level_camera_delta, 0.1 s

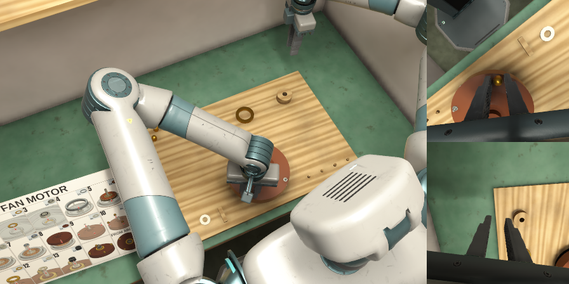R 228 951 823, 0 100 0, 20 0 -98, 27. L 76 1042 368, 0 100 0, -100 0 9, 25. Base. Camera 1128, -2 89 45, 100 3 0

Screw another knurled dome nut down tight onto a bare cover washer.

R500500500 L500500500500427500500 B500500500
